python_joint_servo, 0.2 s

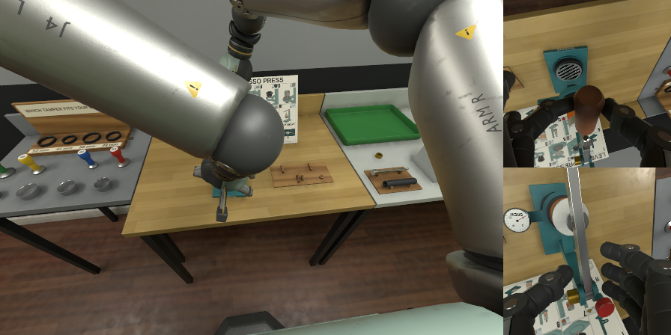R joints 123 2 -128 55 -55 56 71, 674 -3 324, 2 31 -95, 9 95 31, 28, tips 0 -24 145, 23 22 147, 0 22 146, -23 22 146. L joints 140 0 -111 127 -70 9 109, 444 26 264, 50 18 -85, 12 95 28, 22, tips 0 22 143, 23 -78 145, 0 -18 145, -23 -79 145. Torso joints 777. Base. Camera 132 -12 642, 67 -8 -74, -13 -99 0
right.servo_j([2.140, 0.035, -2.233, 0.968, -0.968, 0.976, 1.247])
right.gripper.move(0.028)
right.move_thumb(0.000, -0.024, 0.145)
right.move_index(0.023, 0.022, 0.147)
right.move_middle(0.000, 0.022, 0.146)
right.move_ring(-0.023, 0.022, 0.146)
left.servo_j([2.445, -0.006, -1.941, 2.215, -1.225, 0.163, 1.908])
left.gripper.move(0.022)
left.move_thumb(0.000, 0.022, 0.143)
left.move_index(0.023, -0.078, 0.145)
left.move_middle(0.000, -0.018, 0.145)
left.move_ring(-0.023, -0.079, 0.145)
torso.move(0.777)
base.move(0.000, 0.000, 0.000)

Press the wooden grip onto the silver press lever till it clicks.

right.servo_j([2.140, 0.037, -2.232, 0.970, -0.968, 0.974, 1.248])
right.gripper.move(0.029)
right.move_middle(0.000, 0.023, 0.146)
left.servo_j([2.444, -0.005, -1.937, 2.210, -1.226, 0.165, 1.936])
left.gripper.move(0.008)
left.move_thumb(0.000, -0.001, 0.134)
left.move_middle(0.000, 0.015, 0.128)
left.move_ring(-0.023, -0.078, 0.145)
